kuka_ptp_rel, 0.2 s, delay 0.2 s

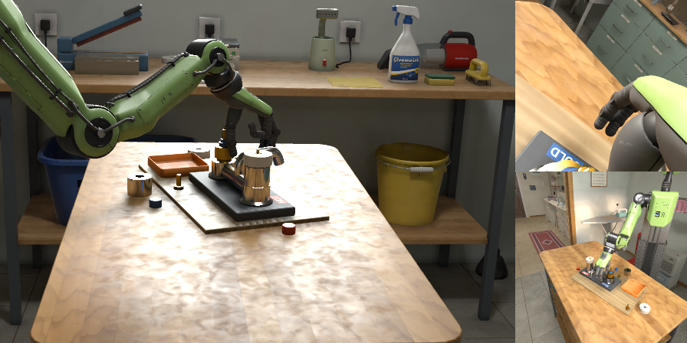R joints 32 9 87 -83 13, 638 -248 91, 0 0 -100, 96 -27 0, 56, tips 9 10 124, 24 81 125, 6 81 125, -10 40 66. Torso joints 780. Base. Camera -502 -1512 547, 65 70 -28, 74 -67 4

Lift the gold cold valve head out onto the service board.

PTP_REL {A1 -1.60, A2 -1.38, A3 2.81, A4 -0.94, A5 -2.09}
GRIP(49.1)
SET_thumb({thumb_x 1.8, thumb_y -1.2, thumb_z -0.2})
SET_base({forward 0.2, left 0.0, turn_left 0.04})
